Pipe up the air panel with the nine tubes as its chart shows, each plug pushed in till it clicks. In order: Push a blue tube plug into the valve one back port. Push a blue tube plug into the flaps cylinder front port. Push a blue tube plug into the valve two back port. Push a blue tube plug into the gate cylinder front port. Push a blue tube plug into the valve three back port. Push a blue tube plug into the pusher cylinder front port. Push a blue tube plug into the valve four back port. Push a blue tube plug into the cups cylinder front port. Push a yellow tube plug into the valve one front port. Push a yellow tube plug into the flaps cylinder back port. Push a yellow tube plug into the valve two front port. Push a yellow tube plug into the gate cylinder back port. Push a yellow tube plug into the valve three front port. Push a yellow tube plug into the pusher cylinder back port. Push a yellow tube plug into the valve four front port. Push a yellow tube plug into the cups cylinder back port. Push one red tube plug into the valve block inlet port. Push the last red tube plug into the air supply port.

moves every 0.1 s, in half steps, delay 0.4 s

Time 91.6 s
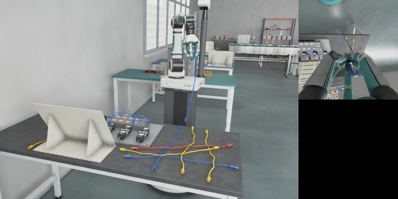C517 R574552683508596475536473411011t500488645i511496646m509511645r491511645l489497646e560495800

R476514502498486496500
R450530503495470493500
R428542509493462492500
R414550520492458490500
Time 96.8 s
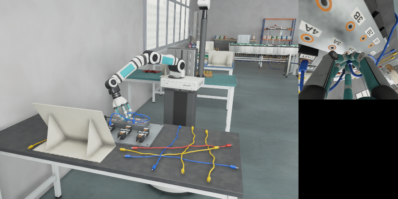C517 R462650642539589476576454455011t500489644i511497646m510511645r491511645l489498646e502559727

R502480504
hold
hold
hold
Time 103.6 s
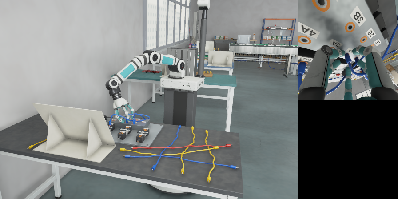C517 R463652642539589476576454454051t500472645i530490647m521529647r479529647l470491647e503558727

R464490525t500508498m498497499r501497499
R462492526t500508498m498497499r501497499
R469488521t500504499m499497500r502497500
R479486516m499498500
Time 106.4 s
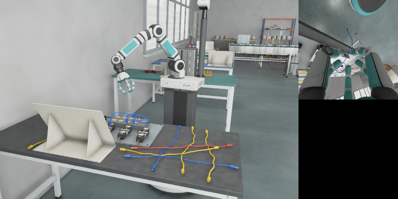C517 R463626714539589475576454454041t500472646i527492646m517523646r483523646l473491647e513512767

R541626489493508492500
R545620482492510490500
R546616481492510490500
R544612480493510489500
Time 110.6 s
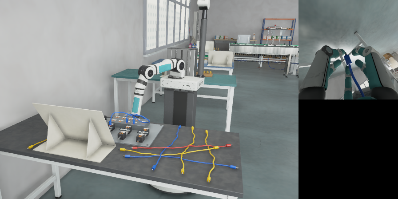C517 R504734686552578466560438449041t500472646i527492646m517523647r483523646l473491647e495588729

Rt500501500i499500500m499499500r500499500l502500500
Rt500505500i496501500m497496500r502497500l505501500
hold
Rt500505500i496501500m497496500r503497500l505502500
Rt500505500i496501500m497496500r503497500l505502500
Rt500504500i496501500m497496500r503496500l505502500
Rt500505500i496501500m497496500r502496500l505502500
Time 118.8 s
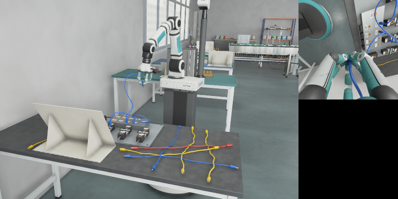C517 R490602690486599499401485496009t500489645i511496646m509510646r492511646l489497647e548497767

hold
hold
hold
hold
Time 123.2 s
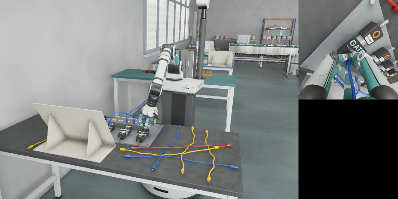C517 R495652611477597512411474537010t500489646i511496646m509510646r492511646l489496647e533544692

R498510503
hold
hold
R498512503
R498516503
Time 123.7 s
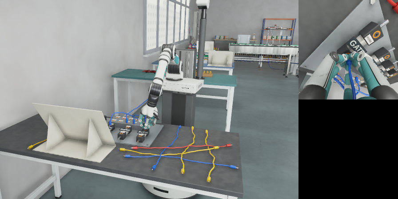C517 R495652611477597511411474537009t500489645i511496645m509510646r492511646l489497647e533545692

R498520503
R498524503
R498518503
hold
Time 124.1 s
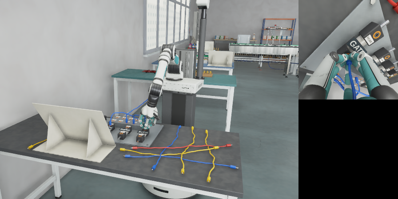C517 R495652611477597511411474537009t500489645i511497645m509510646r492511646l489497647e533545692

R498518503500500500500
hold
hold
R498510503
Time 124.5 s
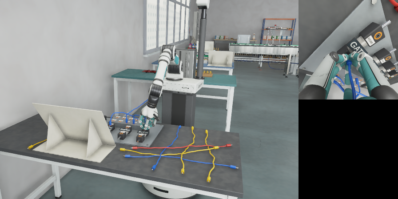C517 R495653611477597511411474538009t500489645i511497645m508511646r492511646l489497647e533546691

R498502503
R498498503
R498492503
hold
Rt500520486i473509478m481475477r518476478l530510475
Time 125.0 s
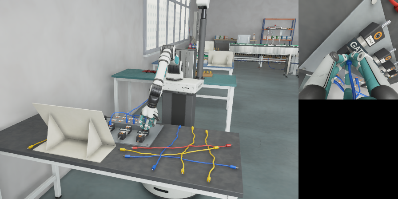C517 R495653611476597511411474538009t500489645i511497645m509511646r492511646l489497647e533545692

Rt500522484i470510475m479473474r520473474l533511472
hold
Rt500517489i476508482m483479482r516479482l526509480
R499494502t500506497i491503495m494492495r506492495l510503495
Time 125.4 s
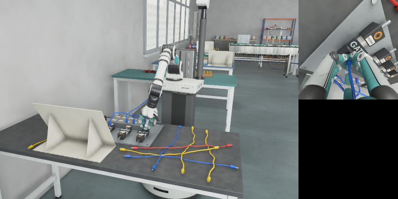C517 R495653611477597512411474537009t500489645i511496645m509510646r492511646l489497647e533545692

R499496502t500499500i500500499m500501500r500501500l499500500
R499498502i500500499
Rt500500499i500500499m500500499r500501499l500500499
Rt500500499i500500499m500500499r500500499l500500499
Rt500498499i502500499m501502499r499502499l498500499
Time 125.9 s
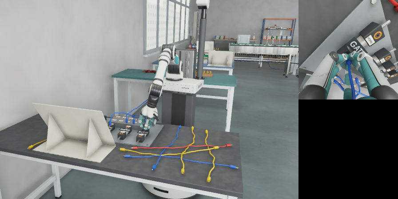C517 R495653611477597511411474538012t500487646i513495646m509511647r491511646l488496648e533545692

R501494503t500493500i507498500m504506500r496506500l492498499
R501488503t500489500i510497501m505508500r494509500l488496499
R500480504498502496500t500492501m504506501r496506501l492497500
R498474503496504495500i505499501m502503501
R496472502493510489500
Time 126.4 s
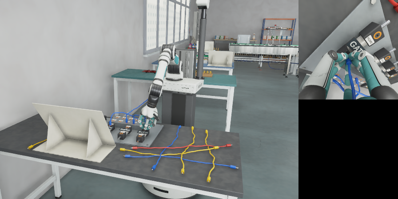C517 R495653611477597511411474538018t500484645i515495645m511514646r489514646l485495646e533545692

R498474503488518481500
R497478505485522478500
R497482505485526478500
R497486501484528477500
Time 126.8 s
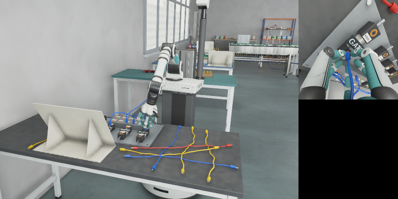C517 R495648611481598509412479542033t500476646i523493646m515519647r485520647l477492646e532541694

R500486500484528477500
R506484497482522476500
R512480491478514474500
R518478485477508473500
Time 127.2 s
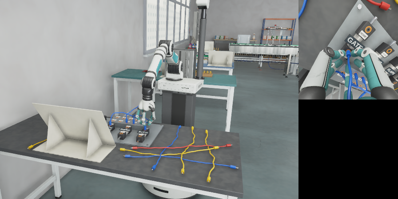C517 R495644611499600499420499559033t500476646i523493646m515519647r485520647l477492646e528537698

R523472481477502475500
R527468477478500478500
R529464475480500479500
R524462479487500486500
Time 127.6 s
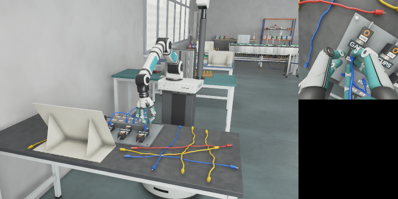C517 R499641608517597483430524567033t500476646i523493646m515519647r485520647l477492646e525533702

R518464485
R508476493
R502490501
hold
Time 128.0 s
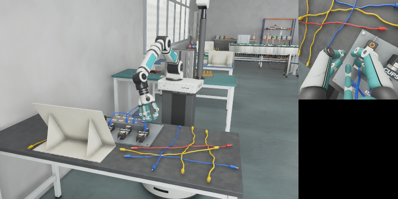C517 R505633602530591471434542563033t500476646i523493646m515519647r485520647l477492646e524531704

hold
hold
hold
R498498503
hold
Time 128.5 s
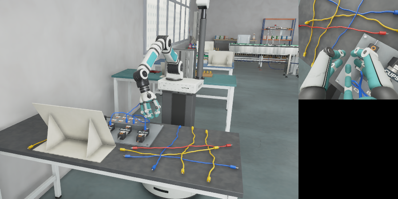C517 R506630601531591471434542563033t500476646i523493646m515519647r485520647l477492646e525530704

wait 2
R499486502t500496500i504498500m502503500r498503500l497499500
R498474503t500493500i507497500m504506500r496505500l493498500
R498458503t500492500i507497500m504507500r496506500l493498500
R500448504
R501440503
R499438502
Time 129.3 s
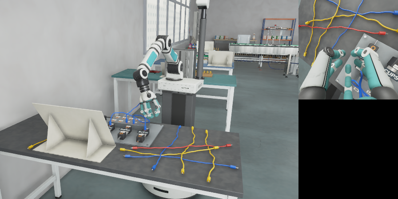C517 R506628601530591471434542563039t500472646i526491646m516522647r484522647l474491646e525529705

R499448502
R499460502
R501476503
R500492504
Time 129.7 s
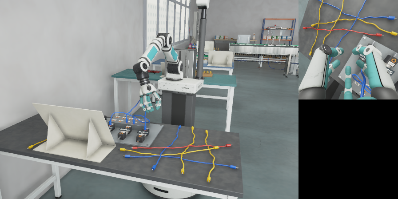C517 R506616601530591471434542563049t500467646i531490646m519526647r481526647l469490646e526525708

hold
hold
hold
R501470503510500511500t500498500i502500500m501501500r499502500l498499500
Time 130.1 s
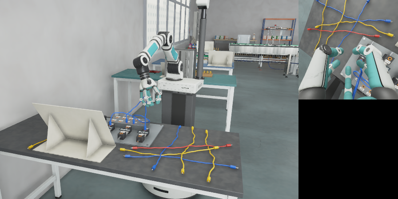C517 R506611601530591471434542563050t500467646i531490646m519527647r481526647l469490646e527524709

R502440501519500523500
R504416500524500530500
R504408500525502536500
R503418499517502535500
R502438501506502529500
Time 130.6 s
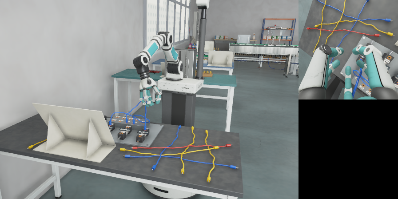C517 R506607601526594475432535565051t500466646i532490646m520527647r480527647l469490646e529524708

R500466504
R500486504500500504500
hold
hold
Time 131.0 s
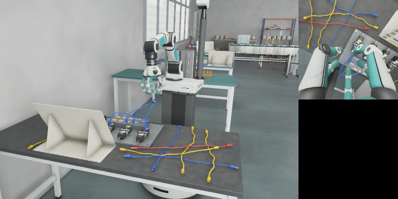C517 R506590601501599489428509569053t500465646i533490646m520528647r480528647l467489646e535524706

hold
hold
hold
hold
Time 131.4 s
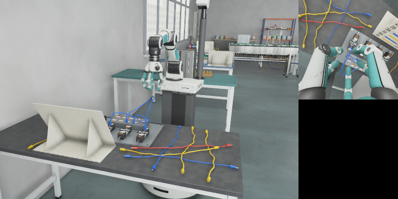C517 R506587601497599489428505569053t500465646i533490646m520528647r480528647l467489646e536523706

R498498503
hold
hold
hold
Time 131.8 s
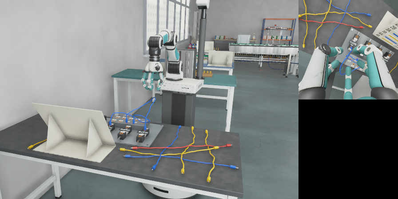C517 R506587601497599489428505569053t500465646i533490646m520528647r480528647l467489646e536523706

Rt500497501i505498502m502503500r498502501l495499502
Rt500484505i517494504m510513504r491513504l482494504
Rt500468505i545485502m521529504r482525504l455485502
Rt500454500i563480490m525535501r473537500l437480490
Rt500462496i555482484m523532496r478530497l445482484
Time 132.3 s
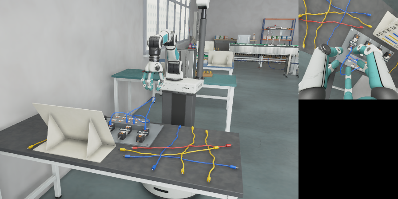C517 R506587601497599489428505569053t500465646i533490646m520528647r480528647l467489647e536523706

Rt500477495m515520495r484522495
Rt500490497l486495491
Ri511496491r496505498l490497492
Ri509497493l492498493
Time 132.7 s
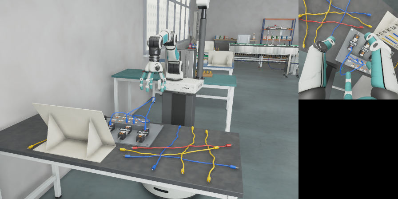C517 R506587601497599489428505569141t500419650i592470644m545562650r455563650l407470644e536523706

hold
R516498505t500505500m498498500r502497500
R544500505t500509500m496495500r504494500
R578502506t500511500m494493500r506492500
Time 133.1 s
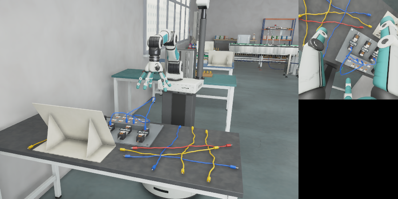C517 R506587601497599489428505569158t500409647i610464632m553572647r447573647l390464632e536523706

R605504506t500510500m494492500r506492500
R622502506500498500500t500508500m494492500r506492500
R625504508500496500500t500506500m494492500r506491500
R624508510502492501500t500505500m494492500r506491500
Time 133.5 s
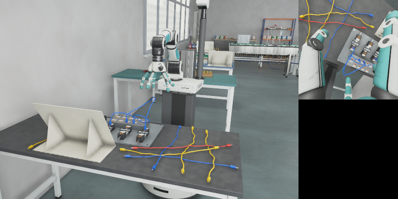C517 R516588601497599489428505569149t500418647i613463629m549567647r452567647l389464631e540520708

R625512513502484501500t500505500m494492500r506491500
R624518517502474501500t500506500m494492500r507491500
R621524522502464501500t500507500m494492500r507491500
R619528526502454504500t500508500m494491500r507491500
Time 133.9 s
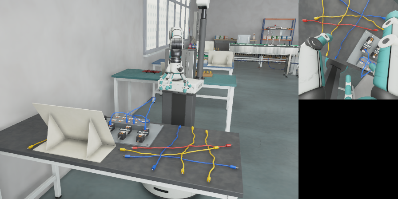C517 R543589602496599490425504566126t500427647i613463629m541557647r459556647l389464631e551517711

R618532527504444505500t500508500m494491500r507491500
R616538531505434503500t500508500m494491500r507491500
R613542536505426503500t500508500m493491500r507490497
R611544537505422503500t500508499m493491495r507490492
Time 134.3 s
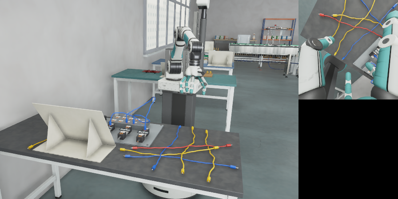C517 R571595606497599490410501544104t500436647i613463629m534548647r467546647l389464631e561515712

R611546537505420503500t500509499m493490491r507491489
R611548537505418503500t500510500m493491489r506492489
R611546539505418503500t500511496m494492490r506492493
R611546539503420502500t500511492m494492493r506491496
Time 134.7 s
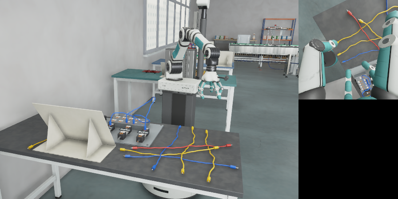C517 R596604613497600493400497491078t500446647i613463629m527537646r476534644l389464631e570517713

R611546537504420500500t500511489m494491497r506491499
R611546537504418500500t500510490m494492499r503495500
R612546538504418500500t500510494m497496500r503496500
R610546538503420499500t500509497m498497500
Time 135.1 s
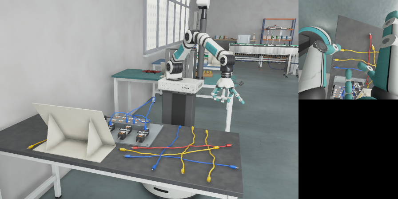C517 R622615621498600495425495434051t500459643i613463629m518525634r483524633l389464631e581521712

R606544536503422499500t500507499
R592538533503430499500t500506500
R573530526503446499500t500502500
R544516516501466498500t500503499i499500501m499498499r501498499l499499499
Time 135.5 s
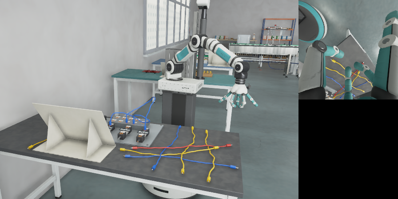C517 R643625627499600498471498404034t500471633i613463629m513519633r487518633l389464631e590527710

R517506507t500502500i500501500m499500500r499500500l498499497
R501498503i500501500l498499498
Ri500500499r499501500
Ri503499497r500501500l497499497
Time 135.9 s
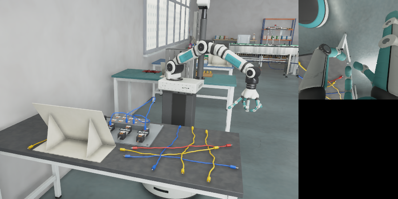C517 R662633633499600500518500402028t500477633i613463629m513517633r488517633l389464631e601537710

Ri502499498m501500500l499500499 B502499500
B508498500
Ri503499497l499500499 B517495500
B526493500
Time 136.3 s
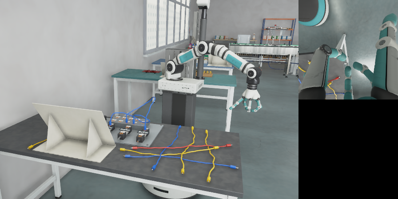C517 R663633634500600500521500402026t500479633i610465632m512517633r487517632l388463630e602538710

B534490500
B540488500
R497500501 B546487500
B550486500
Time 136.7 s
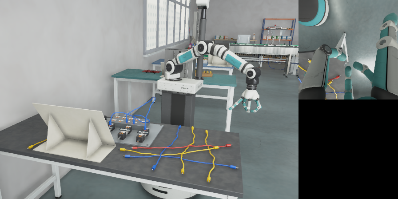C517 R659633629500600499521500402026t500479633i611464631m513517633r488517633l389464631e597538704

B552485501
B553485501
B552485500
B550486500
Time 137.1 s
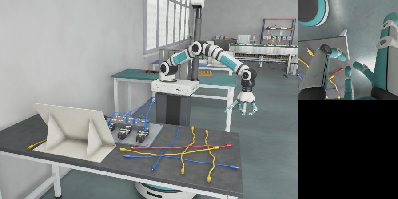C517 R647633615500600499521500402027t500479633i611464631m513517633r488517633l389464631e588538693

B546487500
B541488500
B535490500
B527492500
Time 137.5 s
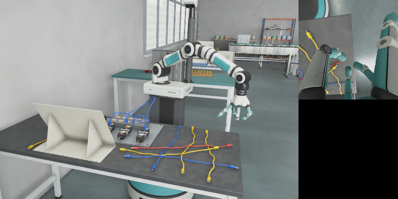C517 R630633595500600500521500402027t500479633i611464631m513517633r488517633l389464631e569538671

B519495500
B510497500
hold
hold
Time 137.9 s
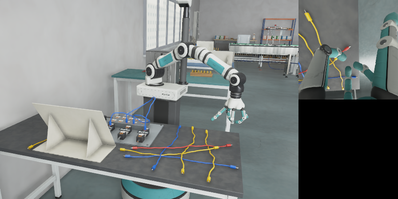C517 R619633583500600500521500402027t500479633i611464631m513517633r488517633l389464631e558538659

hold
hold
hold
hold
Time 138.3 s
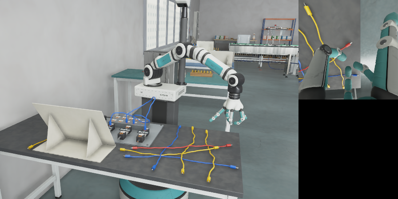C517 R618633581500600500521500402027t500479633i611464631m513517633r488517633l389464631e556538657

hold
R501520503
R501546503
R502568501
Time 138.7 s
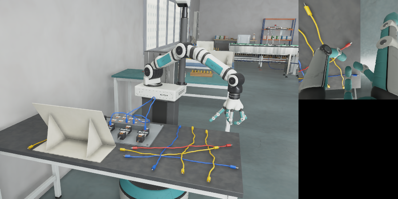C517 R617633581500600500521500402027t500479633i611464631m513517633r488517633l389464631e556538657

R502576501
R502568501
R501548503
R499524502
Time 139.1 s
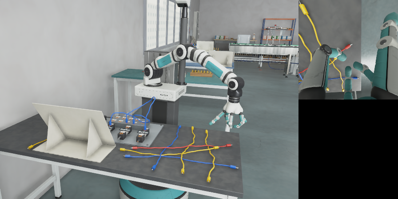C517 R618643581500600500521500402027t500479633i611464631m513517633r488517633l389464631e558542655

hold
R498498503
hold
R499500502
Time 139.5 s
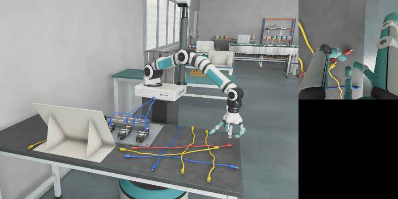C517 R618654580500600500521500402027t500479633i611464631m513517633r488517633l389464631e560548653

R496520500499494502500
R490542497499490506500
R490548497498492508500
R494546499499494506500
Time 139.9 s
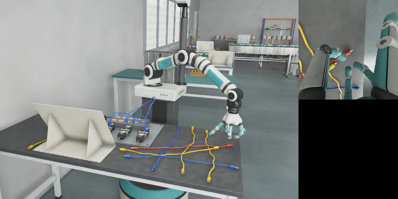C517 R618655580500600500521500402027t500479633i611464631m513517633r488517633l389464631e560548653

R497540501499496502500
R497530501
R498514503
R498502503
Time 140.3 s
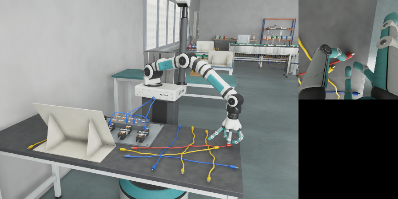C517 R617665579495600499527500404027t500479633i611464631m513517633r488517633l389464631e562556651

hold
hold
Rt500504500i501499498m498497500r502497500
Rt500505500m497496500r503496500
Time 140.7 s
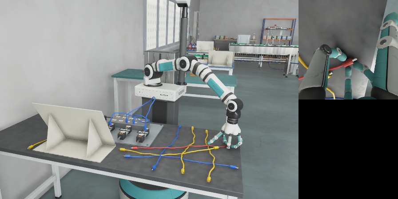C517 R617669579495600499527500404027t500479633i611464631m513517633r488517633l389464631e562558650

Rt500505500m497496500r503496500
Rt500505500m497496500r503496500
Rt500505500m497496500r503496500
Rt500500499m500499499r503496500
Rt500503497m498497497r502498498l498499498
